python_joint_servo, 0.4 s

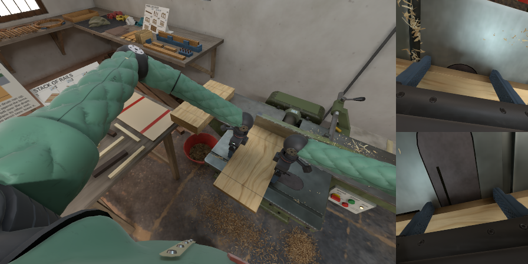R joints 58 55 -88 116 62 -78 -6, 606 -250 852, -1 -1 -100, -94 34 0, 110. L joints 85 19 -119 99 79 -61 -27, 685 -34 851, 0 1 -100, 94 -34 0, 110. Torso joints 826. Base. Head 16 49. Camera 137 17 1582, 63 18 -76, 27 -96 0
right.servo_j([1.009, 0.958, -1.533, 2.027, 1.082, -1.357, -0.104])
right.gripper.move(0.110)
left.servo_j([1.489, 0.338, -2.078, 1.720, 1.385, -1.064, -0.463])
left.gripper.move(0.110)
torso.move(0.826)
base.move(0.000, 0.000, 0.000)
head.move(0.278, 0.851)

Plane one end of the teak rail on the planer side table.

right.servo_j([1.019, 0.885, -1.523, 1.995, 1.084, -1.369, -0.076])
left.servo_j([1.501, 0.385, -2.086, 1.725, 1.400, -1.046, -0.511])
torso.move(0.824)
head.move(0.275, 0.849)
